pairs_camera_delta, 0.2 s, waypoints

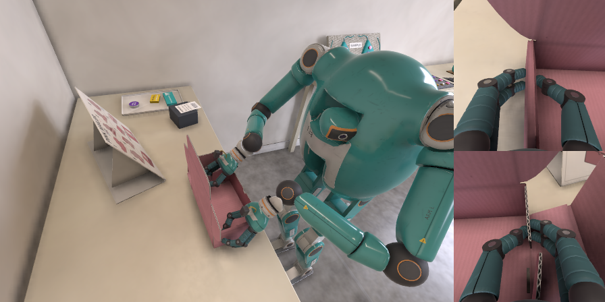R -82 120 875, -75 65 16, -38 -61 70, 0, tips 0 -7 145, 12 7 146, -12 8 146. L -1 262 706, -75 62 23, -34 -66 67, 12, tips 0 17 145, 12 -11 145, -12 -12 144. Base. Camera 699, 4 -75 -66

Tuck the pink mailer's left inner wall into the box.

R: position x=+0 y=+5 z=+6 rotation rx=-0.2 ry=-0.7 rz=+1.0 thumb thumb_x=+0 thumb_y=+14 thumb_z=-7 index index_x=+0 index_y=-12 index_z=-5 middle middle_x=+0 middle_y=-11 middle_z=-5 | L: position x=-4 y=+14 z=+11 rotation rx=-1.8 ry=-0.9 rz=-1.0 grip=-12 thumb thumb_x=+0 thumb_y=-6 thumb_z=-2 index index_x=+0 index_y=+3 index_z=-1 middle middle_x=+0 middle_y=+1 middle_z=+0 | base forward=+0 left=-1 turn_left=+0.0
